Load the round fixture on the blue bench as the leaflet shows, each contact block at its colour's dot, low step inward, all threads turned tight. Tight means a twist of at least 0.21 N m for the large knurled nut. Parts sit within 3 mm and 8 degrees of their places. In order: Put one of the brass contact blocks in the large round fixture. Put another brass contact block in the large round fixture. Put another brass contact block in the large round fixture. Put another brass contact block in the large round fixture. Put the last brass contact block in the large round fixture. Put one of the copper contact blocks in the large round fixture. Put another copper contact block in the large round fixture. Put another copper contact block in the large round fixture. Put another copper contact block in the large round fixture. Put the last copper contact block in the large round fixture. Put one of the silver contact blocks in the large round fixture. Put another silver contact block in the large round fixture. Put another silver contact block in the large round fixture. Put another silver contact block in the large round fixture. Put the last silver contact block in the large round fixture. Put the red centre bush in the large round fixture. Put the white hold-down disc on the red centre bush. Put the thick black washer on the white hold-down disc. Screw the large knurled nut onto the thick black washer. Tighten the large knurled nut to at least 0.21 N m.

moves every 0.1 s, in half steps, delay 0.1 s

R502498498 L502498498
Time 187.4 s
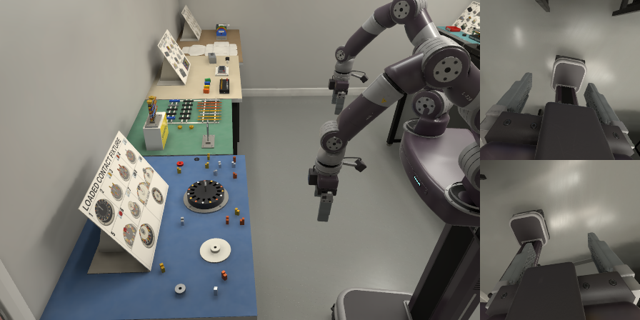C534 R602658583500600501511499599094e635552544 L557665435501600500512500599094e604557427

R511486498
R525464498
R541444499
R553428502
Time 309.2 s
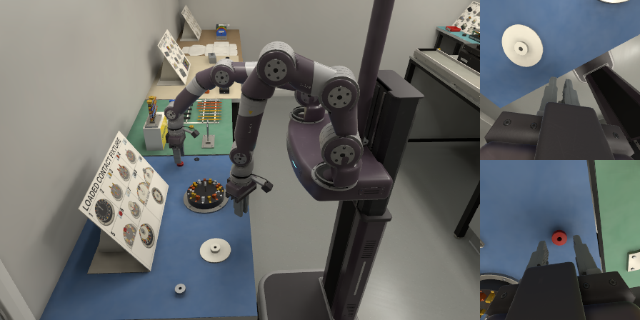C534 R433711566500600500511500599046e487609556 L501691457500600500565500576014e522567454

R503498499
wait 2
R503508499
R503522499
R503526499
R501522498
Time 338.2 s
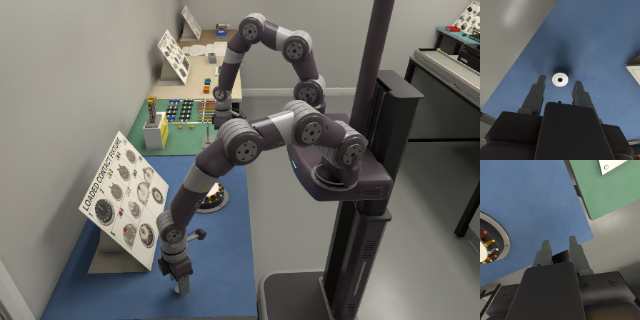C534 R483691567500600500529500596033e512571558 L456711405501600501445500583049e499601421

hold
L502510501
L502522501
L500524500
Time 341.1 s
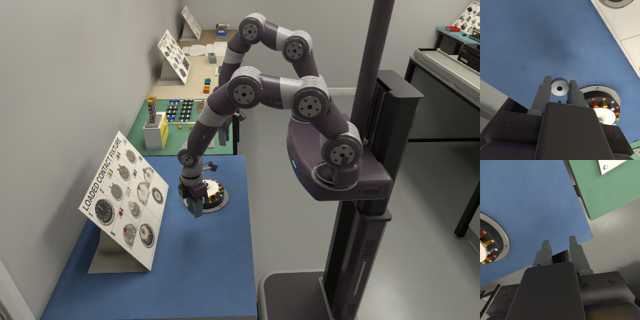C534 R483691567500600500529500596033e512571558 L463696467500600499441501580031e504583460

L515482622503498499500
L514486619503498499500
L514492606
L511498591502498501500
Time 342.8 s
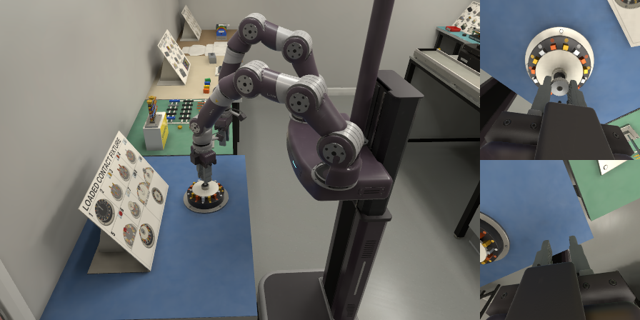C534 R483691568500600500529500596033e512571558 L467695508500600500438500578031e509587483

L501504498
L501504498
L503506499
L503506499
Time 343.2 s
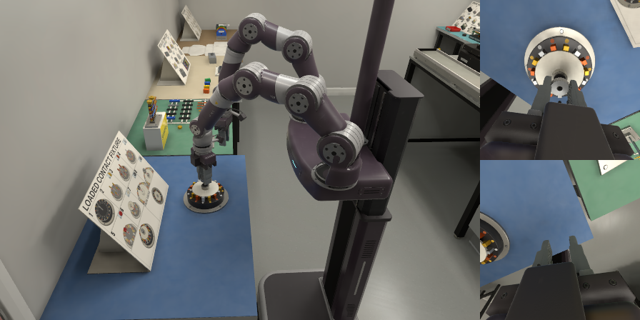C534 R483691568500600500529500596033e512571558 L467697508500600500438500578031e508589483

L503506499
L503506499
L503506497
L501504496
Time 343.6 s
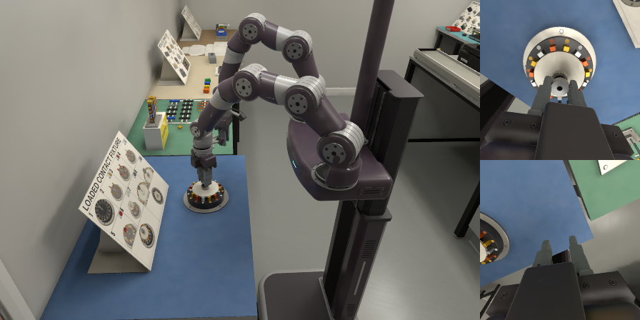C534 R483691568500600500529500596033e512571558 L467699508500600500438500578031e508590483

hold
hold
L503500499500544500500
L503500499500590500500
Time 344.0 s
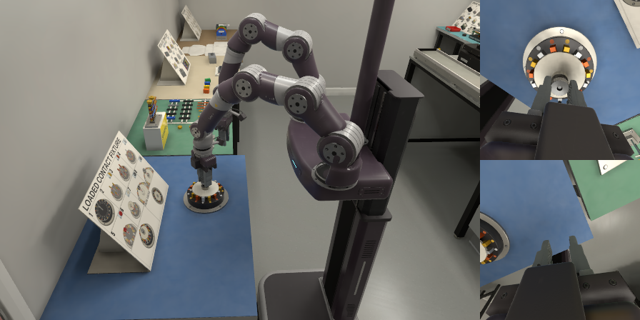C534 R483691568500600500529500596033e512571558 L467699508500600500438500578031e508590483

L503500499500608500500
L501500498498610499500
L501500498497610501500
L501500498499610502500
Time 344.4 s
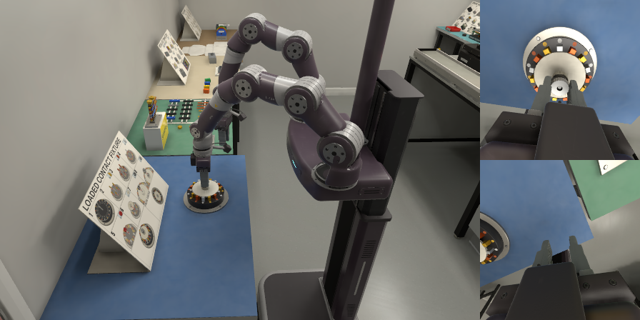C534 R483691567500600500529500596033e512571558 L467699508500600500506500600031e508591483

L503500499499610502500
L503500499499608502500
L503500499499608502500
L503500499497610501500
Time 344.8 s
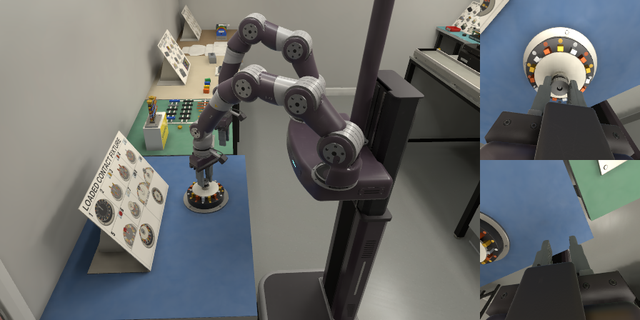C534 R483691567500600500529500596033e512571558 L467699508500600500577500564031e508590483

L503500499497610501500
L503500499499610502500
L503500499499608502500
L503500499499610502500
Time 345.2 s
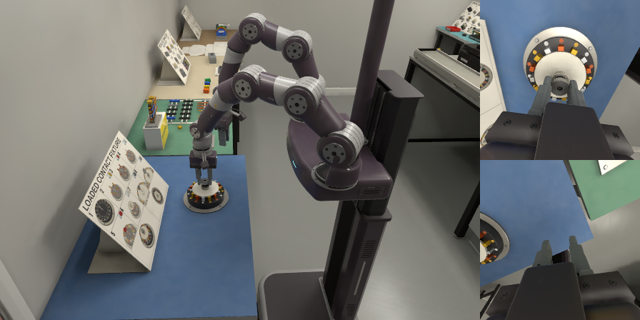C534 R483691567500600500529500596033e512571558 L467699508501600500599499487031e508591483

L503500499499610502500
L503500499499610502500
L503500499499610502500
L503500499500610500500
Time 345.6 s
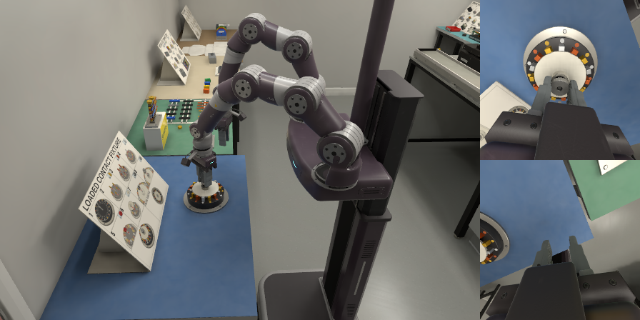C534 R483691568500600500529500596033e512571558 L467700508500600500558500419031e508591483

L503500499500608500500
L503500499500600500500
L503500499500564500500
hold
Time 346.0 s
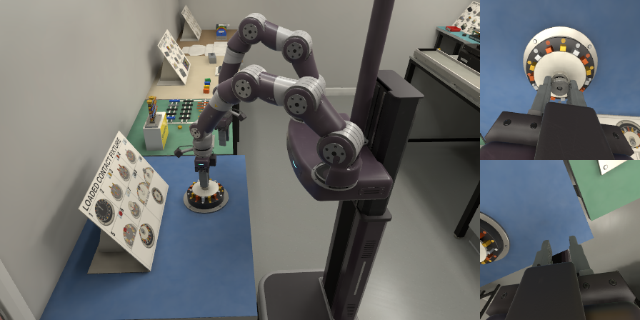C534 R483691568500600500529500596033e512571558 L467700508500600500483500401031e508591483

hold
hold
L503500499500500500510
hold
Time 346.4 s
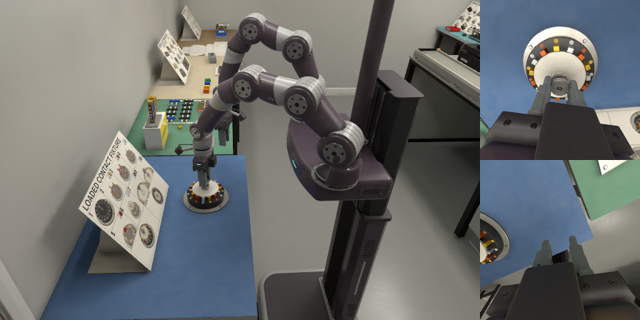C534 R483691568500600500529500596033e512571558 L467700508500600500473500404031e508591483

hold
hold
L501498498500474500500
L501498498500432500500
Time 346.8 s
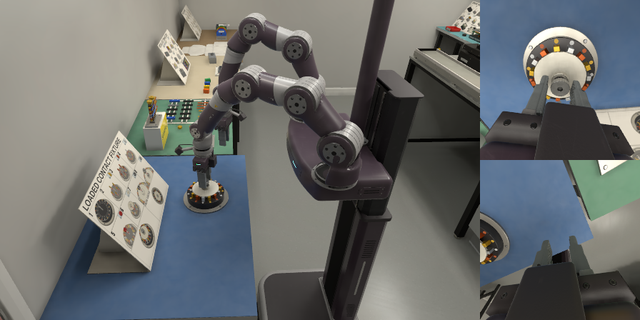C534 R483691568500600500529500596033e512571558 L467700508501600500475500403041e508591483

L503498497502402501500
L503498497502390501500
L503498499500390500500
L501498498500390500500
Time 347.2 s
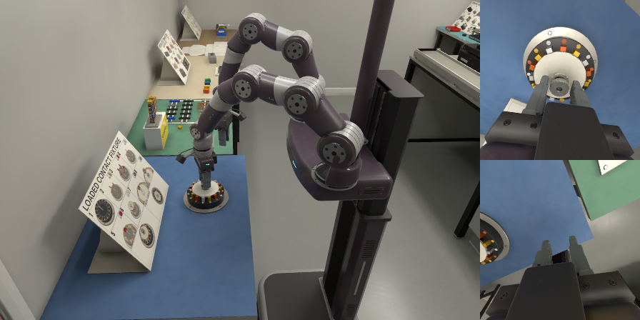C534 R483691568500600500529500596033e512571558 L467700508500600500545500411041e508591483

L501498498500390500500
L503498499500390500500
L503498499502390501500
L503498499502392501500
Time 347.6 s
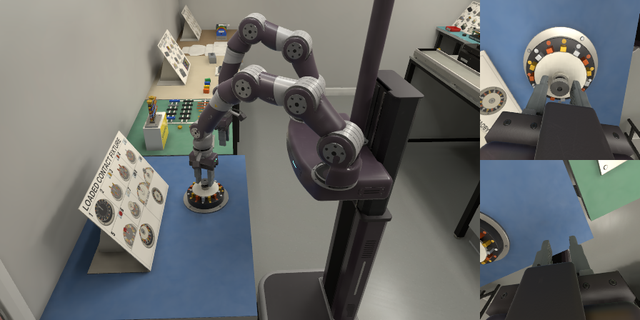C534 R483691568500600500529500596033e512571558 L467700508500600500596500472041e508591484

L501498498501390498500
L501498498501390498500
L503498499502390501500
L503498497502390501500
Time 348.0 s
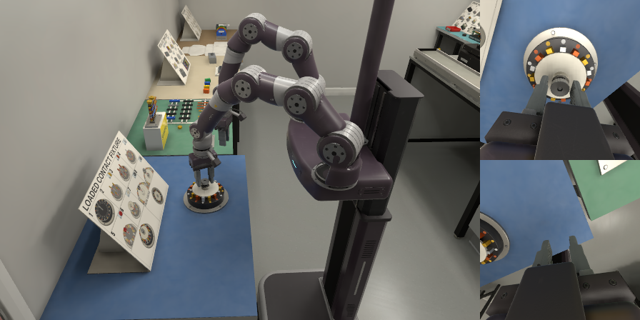C534 R483691568500600500529500596033e512571558 L467700508500600500586500551041e507591484

L503498497500390500500
L503498499501390498500
L503498499503390499500
L501498498502390501500
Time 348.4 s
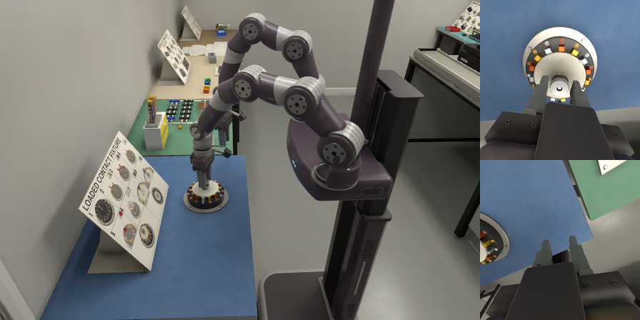C534 R483691568500600500529500596033e512571558 L467700508500600500521500598041e508591484

L503498499500392500500
L503498499502390501500
L503498499502390501500
L503498499502390501500
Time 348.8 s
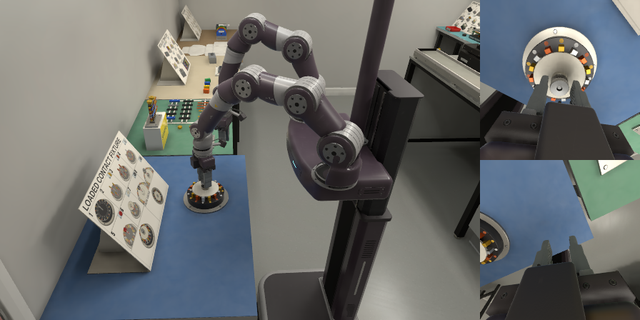C534 R483691568500600500529500596033e512571558 L467700508500600500442500582041e508591484

L501498498500390500500
L501498496501390498500
L503498499502390501500
L503498499502390501500
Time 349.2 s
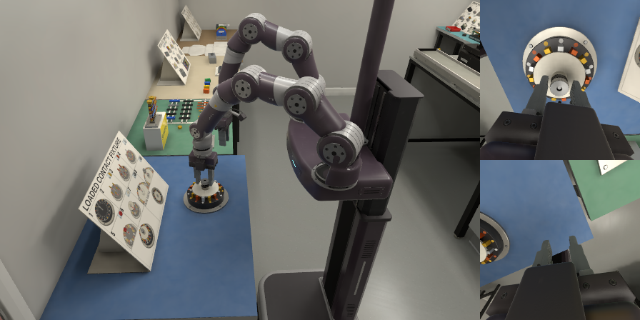C534 R483691568500600500529500596033e512571558 L467700508501600500401501513041e507591483

L503498499502390501500
L503498499500390500500
L503498499500414500500
L501498498500458500500
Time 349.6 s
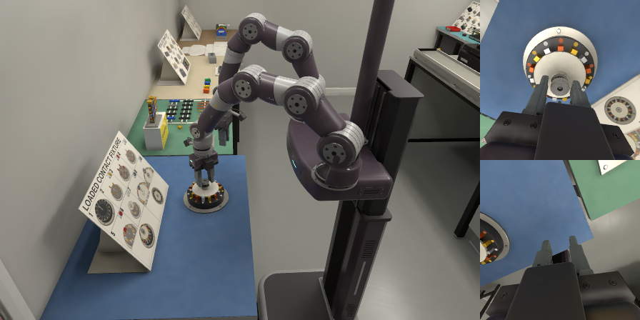C534 R483691568500600500529500596033e512571558 L467700508500600500421500438041e508591484

hold
hold
L503498497500500500460
hold
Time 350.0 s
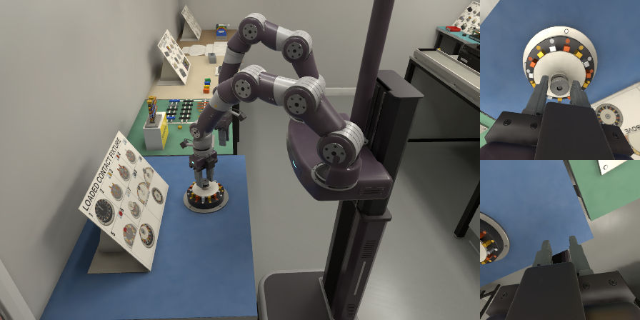C534 R483691568500600500529500596033e512571558 L467700508500600500428500430041e508591484

hold
hold
L503498499500526500500
L503498499500570500500
L503498499500600500500
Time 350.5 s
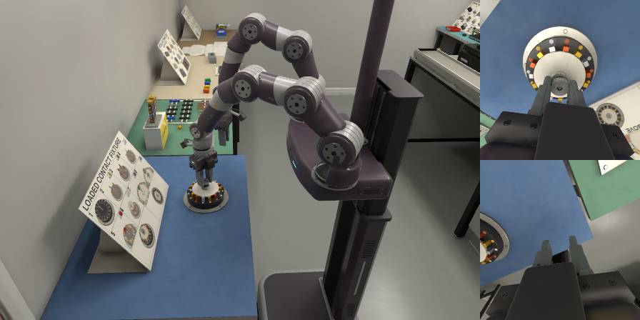C534 R483691568500600500529500596033e512571558 L467700508500600499424500435031e508591484

L503498499500608500500
L503498499500608500500
L503500499499610502500
L503500499499610502500
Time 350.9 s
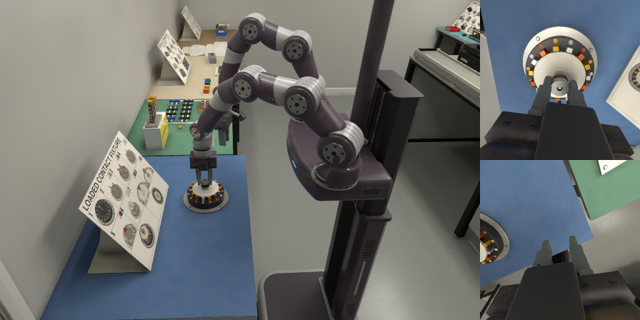C534 R483691568500600500529500596033e512571558 L467700508500600500400500507031e508591483

L501500498499610502500
L501500498500610500500
L501500498500610500500
L501500498499610502500
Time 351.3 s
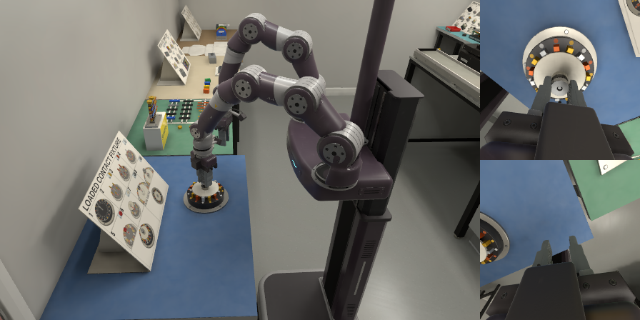C534 R483691568500600500529500596033e512571558 L467700508500600500438500578031e507591483

L501500498499610502500
L501500498499610502500
L501500498497610501500
L501500498497610501500
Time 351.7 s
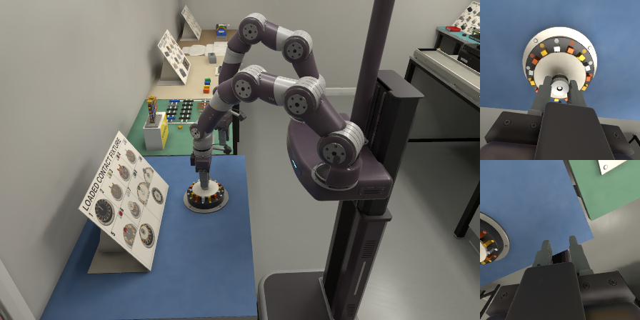C534 R483691568500600500529500596033e512571558 L467700508500600500514500599031e508591483

L501500498499610502500
L501500498499610502500
L503500499499612502500
L503500499499610502500
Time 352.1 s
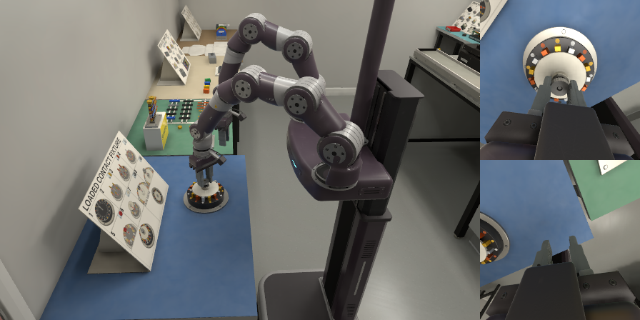C534 R483691568500600500529500596033e512571558 L467700508501600500582499557031e507591483

L503500499499608502500
L503500499499610502500
L503500499499612504500
L503500499499612504500
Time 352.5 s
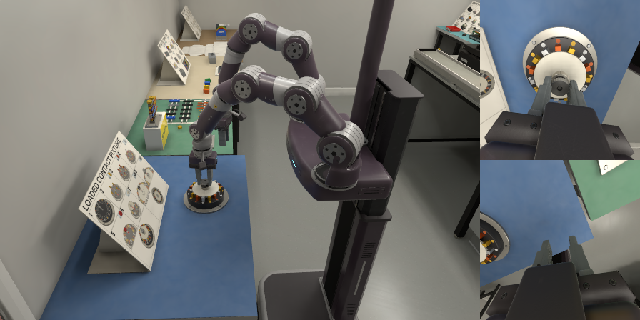C534 R483691567500600500529500596033e512571558 L467700508501600500598499479031e507591483

L503500499499610502500
L503500499500610500500
L503500499500610500500
L503500499499610502500
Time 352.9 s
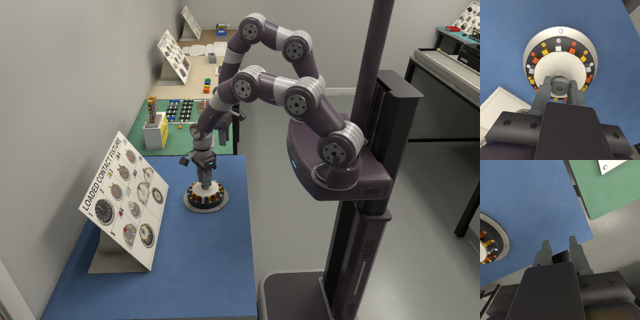C534 R483691568500600500529500596033e512571558 L467700508500600500550499414031e507591484

L503500499499610502500
L503500499500586500500
L503500499500542500500
hold
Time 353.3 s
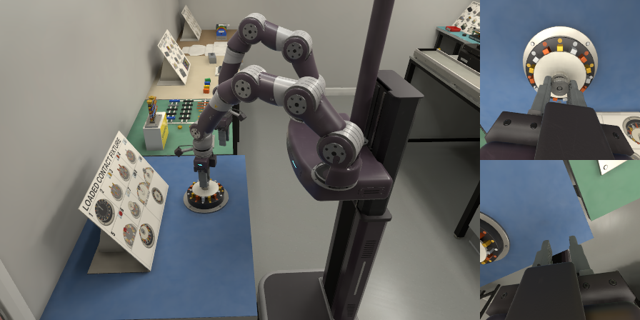C534 R483691568500600500529500596033e512571558 L467700508500600500477500403031e507591483

hold
L503500499500500500510
hold
hold
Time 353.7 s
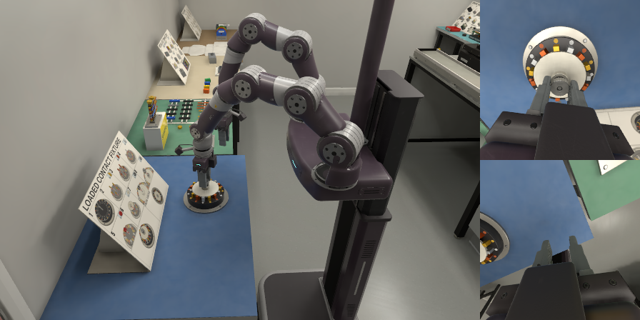C534 R483691568500600500529500596033e512571558 L467700508500600500472500404041e507591484

hold
L501496498500492500500
L501496498500454500500
L503498497500412500500
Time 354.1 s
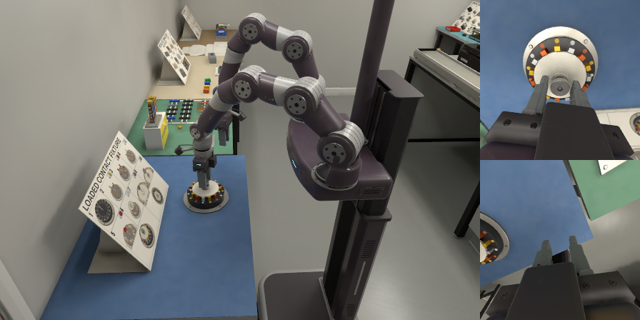C534 R483691568500600500529500596033e512571558 L467700508500600500479500402041e507591484

L503500497502394501500
L503498499502390501500
L503498499500390500500
L503498499500390500500
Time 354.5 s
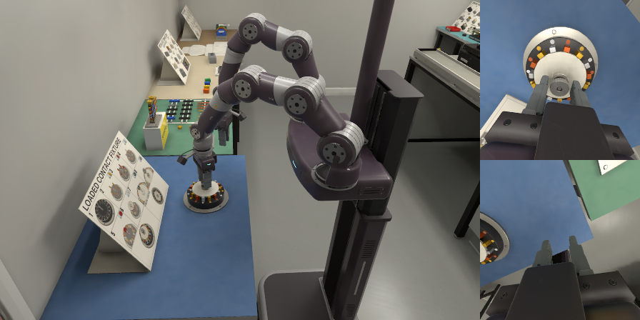C534 R483691568500600500529500596033e512571558 L467700508500600500554500416041e508591483

L501498498502390501500
L501498498502390501500
L503498499501390498500
L503498499501390498500
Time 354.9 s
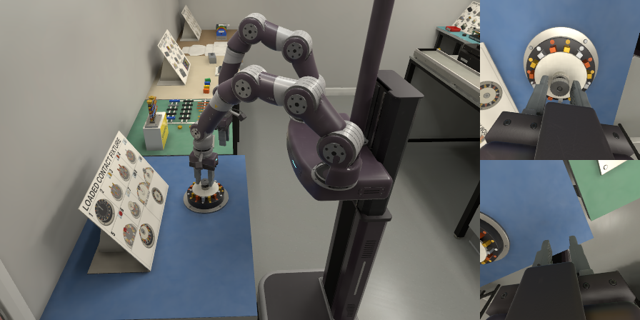C534 R483691568500600500529500596033e512571558 L467700508500600500598500482041e508591483

L501498498500390500500
L503498499502390501500
L503498499502392501500
L503498497503390499500
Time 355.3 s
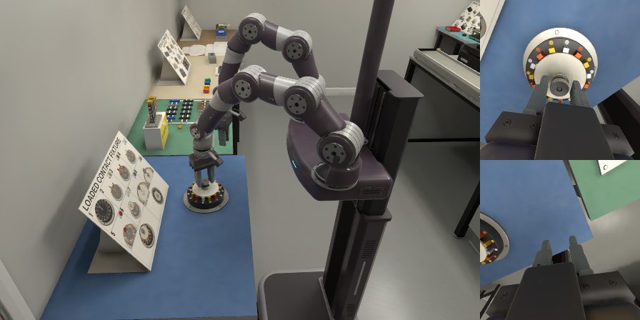C534 R483691568500600500529500596033e512571558 L467700508500600500580500560041e508591484

L503498497501390498500
L501498498500390500500
L501498498502390501500
L503498499502390501500
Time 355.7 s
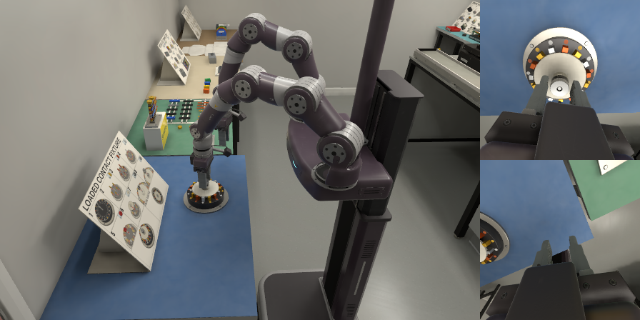C534 R483691568500600500529500596033e512571558 L467700508500600500511500599041e508591484

L503498499502390501500
L503498499502390501500
L503498499503390499500
L503498499501390498500
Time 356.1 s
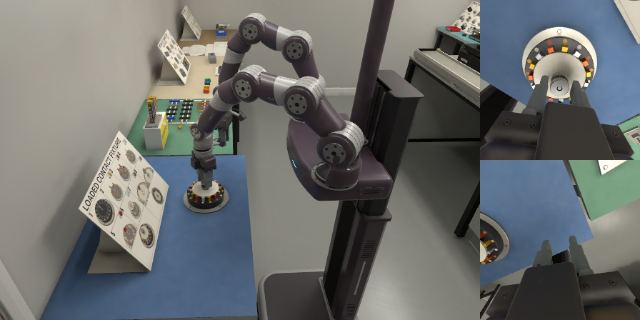C534 R483691568500600500529500596033e512571558 L467700508500600500435500576041e508591484

L501498498500390500500
L501498498502390501500
L503498497502390501500
L503498497500390500500
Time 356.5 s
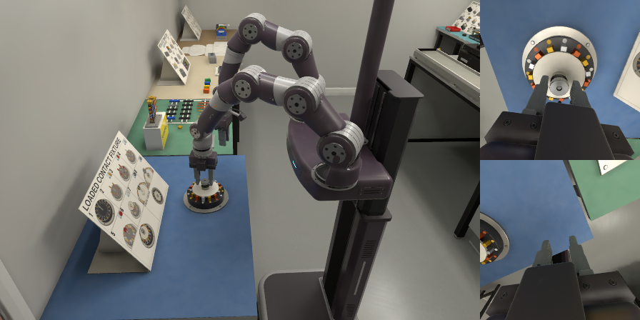C534 R483691568500600500529500596033e512571558 L467700508500600500400500503041e507591484

L503498499500390500500
L503500499502398501500
L503500499502436501500
hold
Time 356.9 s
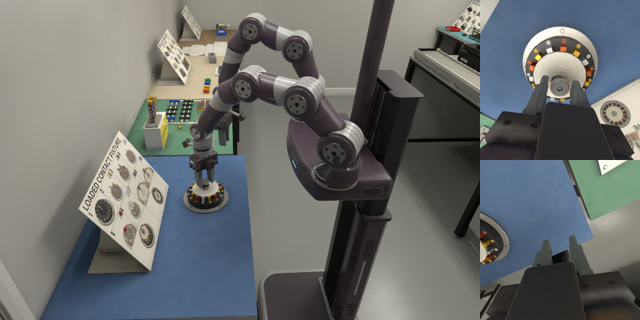C534 R483691568500600500529500596033e512571558 L467700508500600500426500433041e508591484

hold
L501498498500500500460
hold
hold
